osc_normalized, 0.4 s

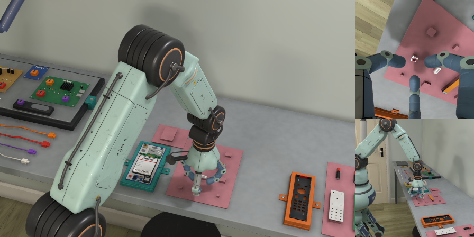R 446 -45 884, 0 0 -100, 95 31 0, 34, tips 0 -25 133, 22 12 132, -22 12 132. Base. Camera -501 -532 1989, 66 40 -63, 54 -84 4

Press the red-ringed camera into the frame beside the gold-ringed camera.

[0.004, 0.000, -0.101, 0.000, 0.000, 0.000, 0.64, 0.000, 0.016, -0.009, -0.020, -0.012, -0.010, 0.020, -0.012, -0.010, 0.000, 0.000, 0.000]
